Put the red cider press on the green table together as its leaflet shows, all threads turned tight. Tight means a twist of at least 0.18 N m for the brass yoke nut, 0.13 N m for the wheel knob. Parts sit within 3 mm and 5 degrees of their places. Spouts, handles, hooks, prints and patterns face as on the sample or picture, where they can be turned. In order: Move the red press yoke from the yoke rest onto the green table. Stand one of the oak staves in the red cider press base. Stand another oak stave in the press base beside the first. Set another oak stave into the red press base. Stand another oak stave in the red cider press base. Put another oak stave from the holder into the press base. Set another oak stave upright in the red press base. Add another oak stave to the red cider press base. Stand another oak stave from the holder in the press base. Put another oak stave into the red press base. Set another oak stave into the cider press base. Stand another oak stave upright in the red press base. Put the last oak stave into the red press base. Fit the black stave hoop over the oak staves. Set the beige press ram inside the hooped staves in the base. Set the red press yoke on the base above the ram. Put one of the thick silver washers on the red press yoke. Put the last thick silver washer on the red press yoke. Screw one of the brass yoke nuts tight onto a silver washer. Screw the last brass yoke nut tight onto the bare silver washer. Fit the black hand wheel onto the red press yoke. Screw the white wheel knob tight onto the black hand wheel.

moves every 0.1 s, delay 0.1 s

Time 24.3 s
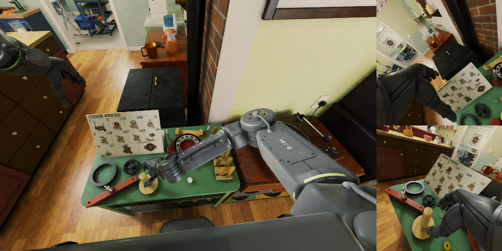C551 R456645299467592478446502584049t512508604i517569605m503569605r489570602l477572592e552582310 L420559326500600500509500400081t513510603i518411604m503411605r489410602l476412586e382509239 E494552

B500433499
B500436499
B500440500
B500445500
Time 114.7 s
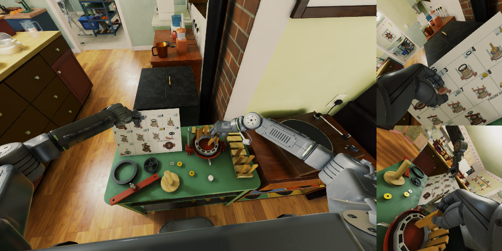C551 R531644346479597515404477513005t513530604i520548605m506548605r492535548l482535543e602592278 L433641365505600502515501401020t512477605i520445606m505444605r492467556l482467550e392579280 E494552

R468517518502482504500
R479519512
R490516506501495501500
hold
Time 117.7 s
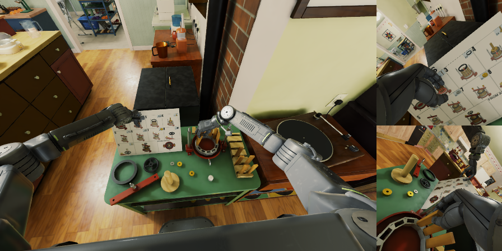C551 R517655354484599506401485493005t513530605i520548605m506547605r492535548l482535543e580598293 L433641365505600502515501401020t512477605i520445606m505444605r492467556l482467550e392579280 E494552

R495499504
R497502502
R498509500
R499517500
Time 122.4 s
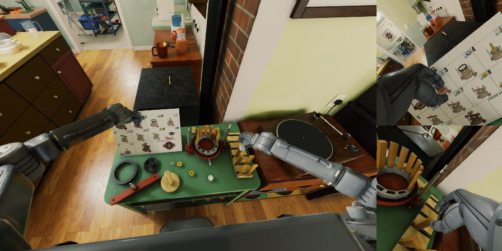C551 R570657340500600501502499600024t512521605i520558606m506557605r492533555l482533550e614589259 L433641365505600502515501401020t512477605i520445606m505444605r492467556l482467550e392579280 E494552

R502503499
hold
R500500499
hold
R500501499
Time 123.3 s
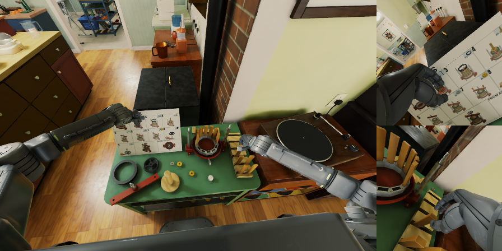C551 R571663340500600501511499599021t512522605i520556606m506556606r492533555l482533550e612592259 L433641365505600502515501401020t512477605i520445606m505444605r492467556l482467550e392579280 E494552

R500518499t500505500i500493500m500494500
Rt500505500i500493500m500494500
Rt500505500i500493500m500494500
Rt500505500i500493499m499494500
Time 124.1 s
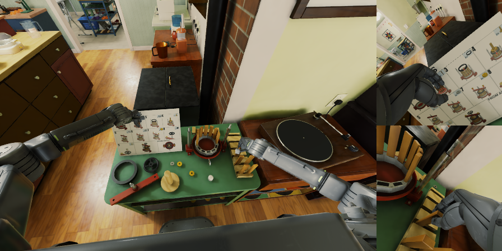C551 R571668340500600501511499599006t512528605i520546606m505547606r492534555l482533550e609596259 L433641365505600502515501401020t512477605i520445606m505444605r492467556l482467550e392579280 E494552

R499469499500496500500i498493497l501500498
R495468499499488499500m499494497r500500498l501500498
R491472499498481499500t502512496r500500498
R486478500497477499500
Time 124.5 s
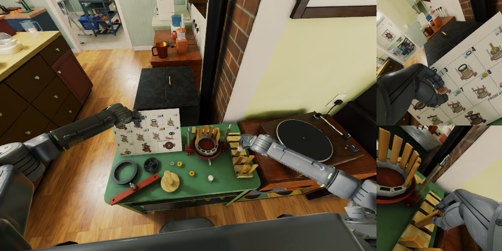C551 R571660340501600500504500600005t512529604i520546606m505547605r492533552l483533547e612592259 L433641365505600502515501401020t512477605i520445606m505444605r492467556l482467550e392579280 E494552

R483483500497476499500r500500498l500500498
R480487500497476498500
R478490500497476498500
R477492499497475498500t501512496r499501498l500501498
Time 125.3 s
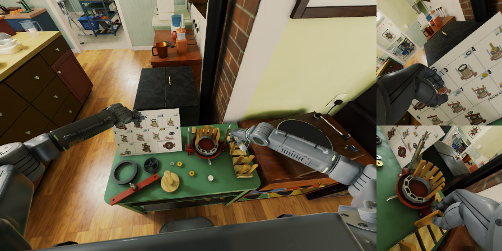C551 R558652341507600496451507587005t512529604i520546606m505547605r492534548l482534544e613586266 L433641365505600502515501401020t512477605i520445606m505444605r492467556l482467550e392579280 E494552

R475497500499476497500e490501519
R475497499499476497500
R475497499499475497500
R476497499499475497500
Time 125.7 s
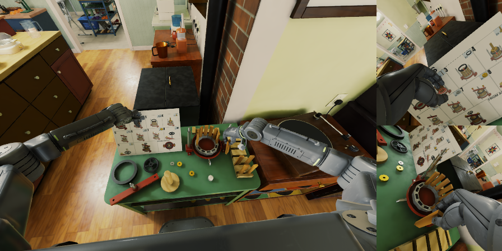C551 R550652341512599497429511570005t512529604i520546606m505547605r492534548l482534544e610586272 L433641365505600502515501401020t512477605i520445606m505444605r492467556l482467550e392579280 E494552

R476497499499475497500
R476497499500475497500
R475497499500475497500
R475497499500475497500
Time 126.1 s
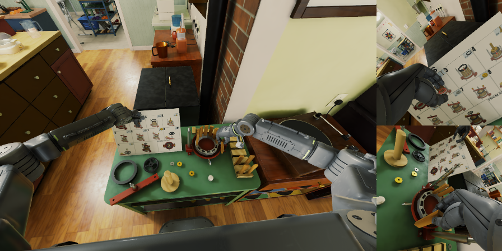C551 R542651341516599500413514547005t512529604i520546606m505547605r492534548l482534544e605587278 L433641365505600502515501401020t512477605i520445606m505444605r492467556l482467550e392579280 E494552

R475497499500476497500
R476497499501476497500
R476496499501476497500
R476497498501475497500
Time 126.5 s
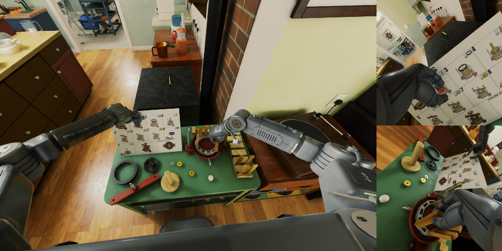C551 R534650341519598506404518521005t512529604i520546606m505547605r492534548l482534544e600589284 L433641365505600502515501401020t512477605i520445606m505444605r492467556l482467550e392579280 E494552

R476497498501475497500
R476497498502475497500
R476497498502476497500
R476498498502476497500
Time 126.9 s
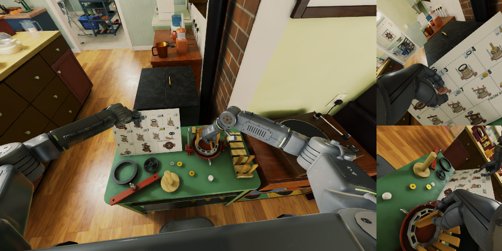C551 R526649341520597513402521493005t512529604i520546606m505547605r492534548l482534544e594590289 L433641365505600502515501401020t512477605i520445606m505444605r492467556l482467550e392579280 E494552

R476498499502476497500
R477498499502475498500
R477498499503475498500
R477499499503475498500e476496516
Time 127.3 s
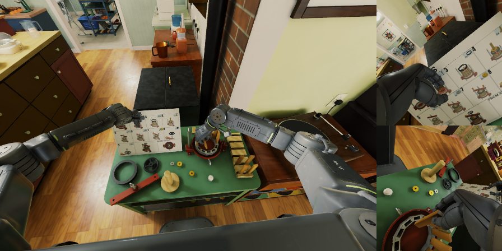C551 R518649342518596520409524467005t512529604i520546606m505547605r492534548l482534544e586590295 L433641365505600502515501401020t512477605i520445606m505444605r492467556l482467550e392579280 E494552

R480504499503479498500e478493516
R486512500502486499500e483494512
R492514500501492499500
R497510500
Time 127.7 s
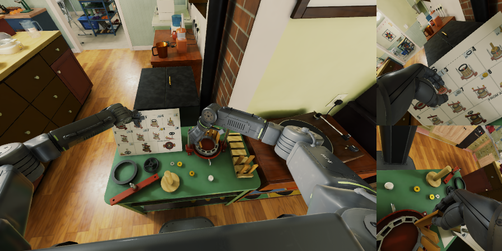C551 R512651342515595527419527448005t512529604i520546606m505547605r492534548l482534544e580589299 L433641365505600502515501401020t512477605i520445606m505444605r492467556l482467550e393579280 E494552

hold
hold
hold
hold
R501500499501503503500
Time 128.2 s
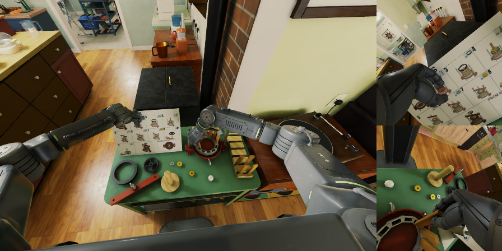C551 R511653342515595527420528447005t512529604i520546606m505547605r492534548l482534544e578589300 L433641365505600502515501401020t512477605i520445606m505444605r492467556l482467550e393579280 E494552

R501501499502506505500
R502503499
R501505499501504503500
R501505499
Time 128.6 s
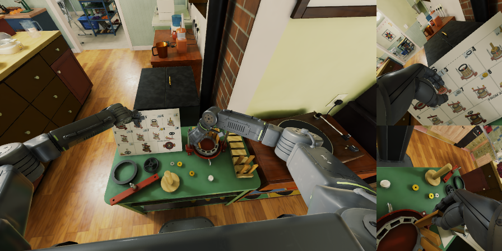C551 R511654342513595528417525451005t512529604i520546606m505547605r492534548l482534544e580590299 L433641365505600502515501401020t512477605i520445606m505444605r492467556l482467550e392579280 E494552

R500504499
R500503497500500500500
R499502494
R499501493
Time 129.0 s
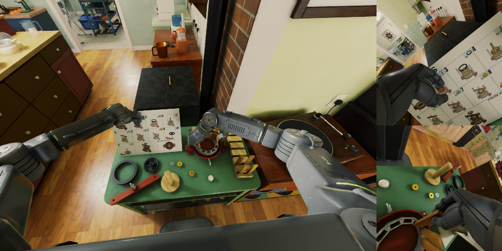C551 R511656342512595528416525452005t512529604i520546606m505547605r492534548l482534544e580591298 L433641365505600502515501401020t512477605i520445606m505444605r492467556l482467550e393579280 E494552

R500500494499500500500
R503499501495500503500
R506498508489500506500
R508497514485500508500
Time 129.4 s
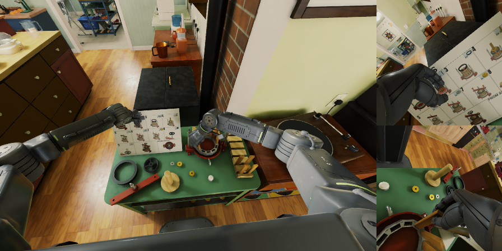C551 R512656341511596525416522451005t512529604i520546606m505547605r492534548l482534544e580591298 L433641365505600502515501401020t512477605i520445606m505444605r492467556l482467550e393579280 E494552

R509497516484500509500
R509498516484500508500e479496510
R508499514486500508500e477494513
R506500510e483492511
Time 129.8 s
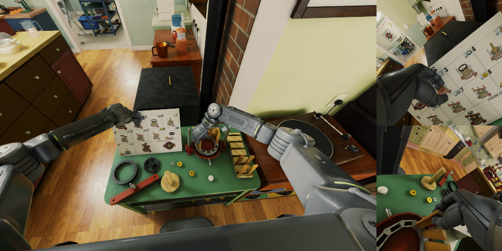C551 R514656346501600507414505449005t512529604i520546606m505547605r492534548l482534544e575591300 L433641365505600502515501401020t512477605i520445606m505444605r492467556l482467550e393579280 E494552

R504501506e488494508
R502509503499500501500e488497506
R501516501
R501515500
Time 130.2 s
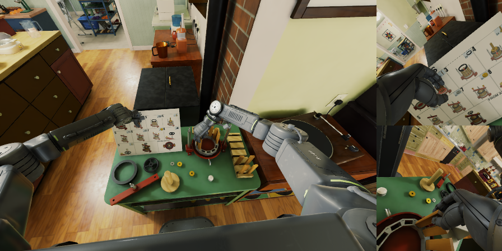C551 R515657348497600501414498448005t512529604i520546606m505547605r492534548l482534544e571589303 L433641365505600502515501401020t512477605i520445606m505444605r492467556l482467550e393579280 E494552

R500509499
hold
hold
hold
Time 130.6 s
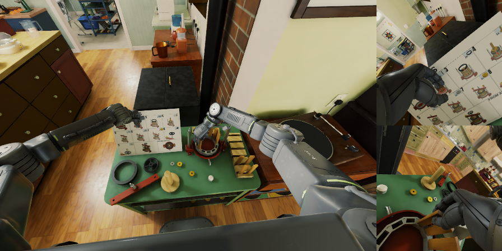C551 R515661348497600501414498449005t512529604i520546606m505547605r492534548l482534544e569590303 L433641365505600502515501401020t512477605i520445606m505444605r492467556l482467550e393579279 E494552

hold
R501500499t500506499i499496499m500497499
Rt500501500i500499500m500499500
Rt500499500i500501500m500501500
R500500499t500499500i500502500m500502500
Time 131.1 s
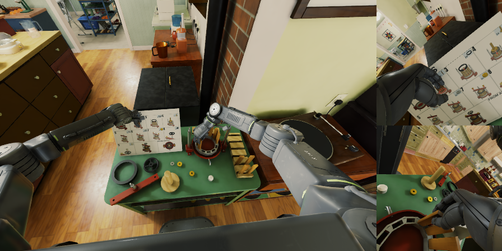C551 R515661349497600501414498449007t512528605i520547606m505548606r492534548l482534544e569590303 L433641365505600502515501401020t512477605i520445606m505444605r492467556l482467550e393579280 E494552

Rt500498500i500503500m500503500
Rt500498500i500503500m500503500
Rt501494500i500508500m500506500r500500502l500500501
Rt501497500r500500503l500499504
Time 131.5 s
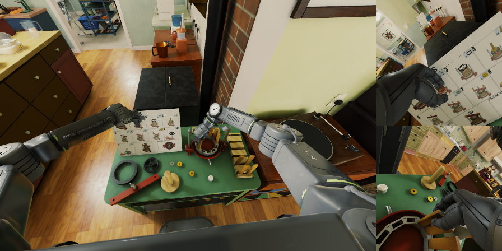C551 R515661349498600501414498449012t511525605i520550606m505551606r492534548l482534544e568590303 L433641365505600502515501401020t512477605i520445606m505444605r492467556l482467550e393579279 E494552

hold
Rr500500505
R501492499500501500500
R501479499500502500500i500500499l500500501
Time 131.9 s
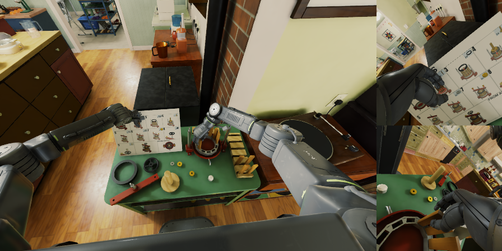C551 R515661349498600501414498449020t512523605i520556606m505555606r492534553l482533547e568590303 L433641365505600502515501401020t512477605i520445606m505444605r492467556l482467550e393579280 E494552

R504469498499507499500t500498499i500501499m500502499r500500502l500500501
R508467496498514499500t500498500l500500501
R515473494497520499500l501500501
R521481493497523499500i500501500l501500501e538490488
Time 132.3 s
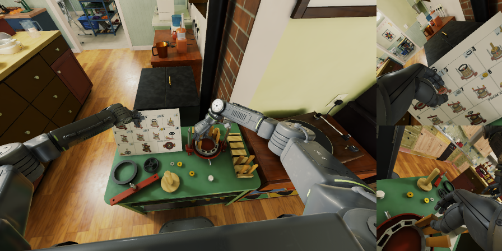C551 R517652348499600500410499457023t512521604i520557605m505557605r492534555l482533549e575588302 L433641365505600502515501401020t512477605i520445606m505444605r492467556l482467550e393579279 E494552

R525489491497524499500l501500501
R528495491497524499500l500500501
R529499491496525500500
R530501491496525500500
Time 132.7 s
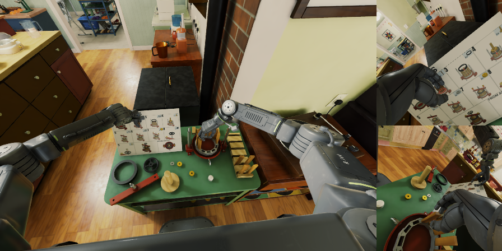C551 R525648346500600497401499483024t512521605i520558605m505557605r492534556l482533550e588585297 L433641365505600502515501401020t512477605i520445606m505444605r492467556l482467550e392579280 E494552

R529503490496525500500
R530504490497524500500
R530505491497524500500
R530505491497524500500
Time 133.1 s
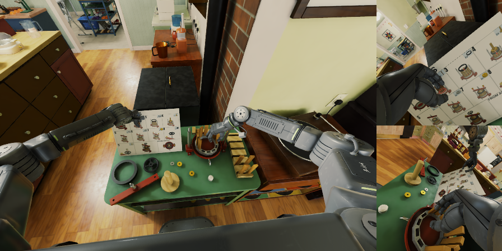C551 R534650343498600493401499512024t512521605i520558605m505557605r492534556l482533550e598583289 L433641365505600502515501401020t512477605i520445606m505444605r492467556l482467550e392579280 E494552

R529505491496525501500
R529505491497525501500
R529505490497525501500e521489479
R529505490497525501500e520486480
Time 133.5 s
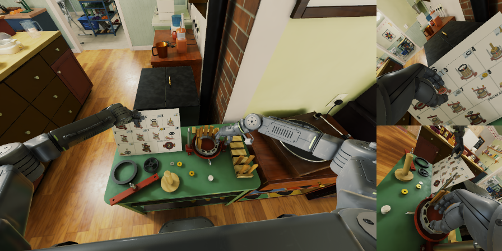C551 R544651340495599490408499540024t512521605i520558605m505557605r492534556l482533550e606581282 L433641365505600502515501401020t512477605i520445606m505444605r492467556l482467550e392579280 E494552

R529505490497524502500
R529505491497524502500
R530505491497524502500
R529504490497525502500
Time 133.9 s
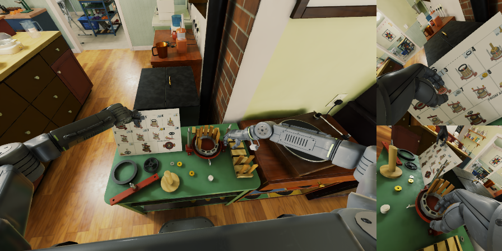C551 R553653337490599489423499564024t512521605i520558605m505557605r492534556l482533550e613577275 L433641365505600502515501401020t512477605i520445606m505444605r492467556l482467550e392579280 E494552

R530505490497525502500
R529505490498525502500
R529505490498524502500
R529505490498524503500
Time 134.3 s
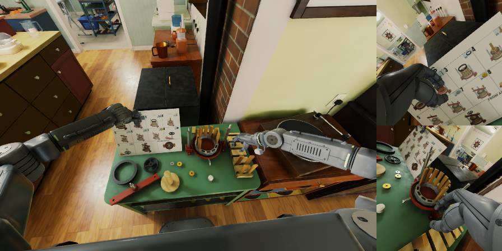C551 R563655334485598490444500583024t512521605i520558605m505557605r492534556l482533550e617573268 L433641365505600502515501401020t512477605i520445606m505444605r492467556l482467550e392579280 E494552

R529505490498525503500
R529505490499525503500
R529504490499525503500
R529505490499525503500
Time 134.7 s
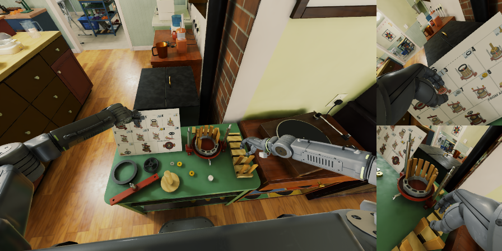C551 R573657331479598493469500595024t512521605i520558605m505557605r492534556l482533550e620570262 L433641365505600502515501401020t512477605i520445606m505444605r492467556l482467550e392579280 E494552

R527504490499524503500
R525504491500522503500
R519503493500517502500
hold
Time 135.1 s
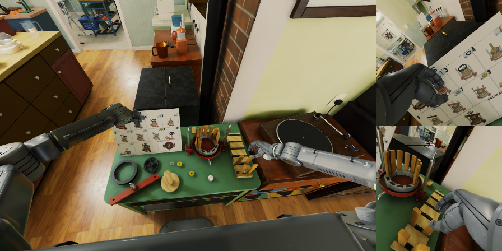C551 R581659329474597498495501600024t512521605i520558605m505557605r492534556l482533550e622569256 L433641365505600502515501401020t512477605i520445606m505444605r492467556l482467550e392579280 E494552

hold
hold
hold
hold
hold
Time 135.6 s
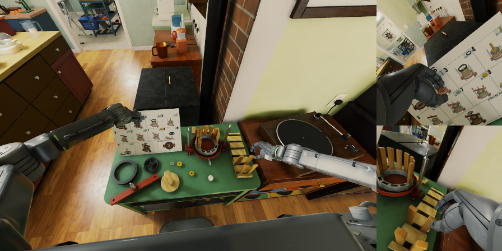C551 R583659328474596500501501600024t512521605i520558605m505557605r492534556l482533550e623569255 L433641365505600502515501401020t512477605i520445606m505444605r492467556l482467550e392579280 E494552

hold
R499499498
R499500497
hold
R499500498
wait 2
R499509499500499500500
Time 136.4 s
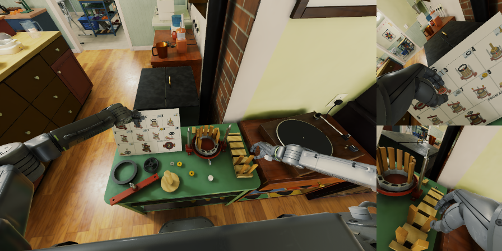C551 R583659328474596500501501600024t512521605i520558605m505557605r492534556l482533550e623569255 L433641365505600502515501401020t512477605i520445606m505444605r492467556l482467550e392579280 E494552

R498519499501498500500t501504499i500498500m500498500
R498525499t501506499i500496500m500496500
R498525498t500506500
R499517499i500496500m500496500
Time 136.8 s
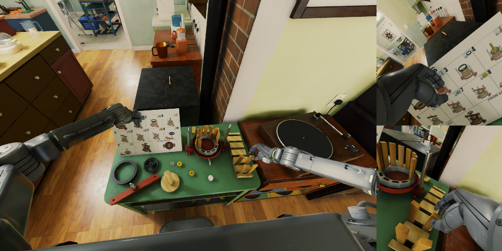C551 R583665328473596500499500600018t513525604i520555605m505555605r492534556l482533550e621573255 L433641365505600502515501401020t512477605i520445606m505444605r492467556l482467550e392579280 E494552

R499509498t500503500i500496500m500496500
Rt500504500i500496500m500496500
Rt500505500i500495500m500496500
Ri500495500m500496500
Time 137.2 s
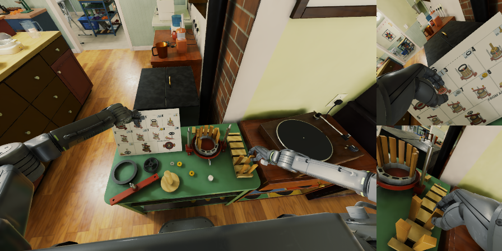C551 R583669328474596500499500600009t513529605i520551605m505550605r492534556l482533550e620576255 L433641365505600502515501401020t512477605i520445606m505444605r492467556l482467550e392579280 E494552

Rt500499500i500497500m500498500
Rt500505498i499499499m500499499
R500497499t501511496i499498498m500498498r500500498l500500498
R500486499t502515495i499496498m500496498l501500498
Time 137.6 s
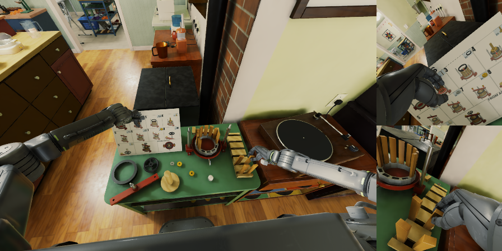C551 R583669328474596500499500600007t512529605i520549605m505549605r492534556l482533550e620576255 L433641365505600502515501401020t512477605i520445606m505444605r492467556l482467550e392579280 E494552

R498473501t502512496r500500497
R488463509498503501500m500495498l501501498
R476459518496506502500i499494498r500500498
R465460527494508503500t501510497r500500498l500500498
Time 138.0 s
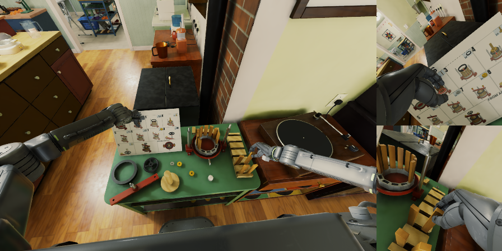C551 R581660330473596500501501600006t513531604i520550605m505550605r492534553l483533547e621572255 L433641365505600502515501401020t512477605i520445606m505444605r492467556l482467550e392579280 E494552

R459462532494509503500
R454464533494509504500r500500498l500500498
R451465530494509504500
R449466524494510504500r500500498l500501498e482518530
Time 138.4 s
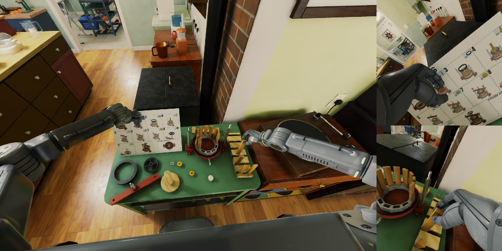C551 R568648340469595496511508599006t513531604i520549605m505549605r492534550l482533545e620573261 L433641365505600502515501401020t512477605i520445606m505444605r492467556l482467550e392579280 E494552

R446466518495510504500e480517531
R444466511495510504500
R442468506495510505500m500494497r500501499l500501499
R440477502495510505500
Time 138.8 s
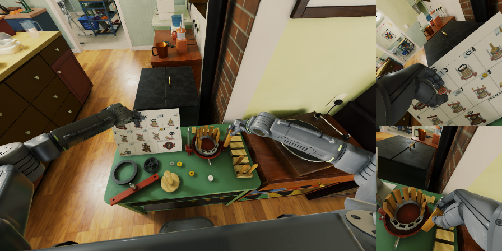C551 R550637347464593494522515596006t513531604i520549605m505549605r492533549l482534544e614579271 L433641365505600502515501401020t512477605i520445606m505444605r492467556l482467550e392579280 E494552

R441490500495510505500
R449513500495511505500
R461534502495511505500m499495498r500501499
R476546502496510504500
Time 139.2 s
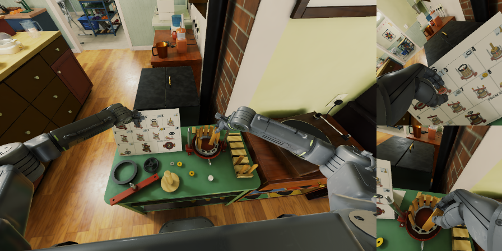C551 R532636347458590493532522592005t513531604i520549605m506549605r492534548l482535543e604587280 L433641365505600502515501401020t512477605i520445606m505444605r492467556l482467550e393579280 E494552

R487546502497508504500e480522502
R494538501
R497528501
R499517500500501500500
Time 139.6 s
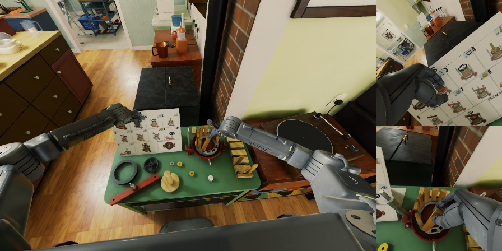C551 R527650349454588493539527588006t513531604i520549605m505549605r492535547l482535543e596595282 L433641365505600502515501401020t512477605i520445606m505444605r492467556l482467550e392579280 E494552

hold
hold
R500500499
hold
hold
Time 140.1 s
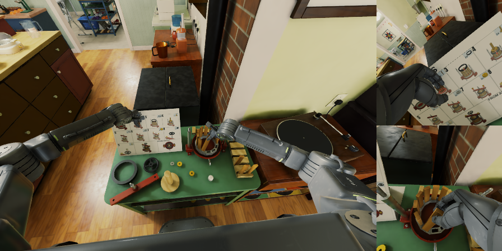C551 R527653349454588493539527588006t513531604i520549605m505549605r492535547l482535543e595597282 L433641365505600502515501401020t512477605i520445606m505444605r492467556l482467550e392579280 E494552

hold
hold
R501499500
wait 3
R500499499499502500500
R500500498499504500500
R500503498499504500500
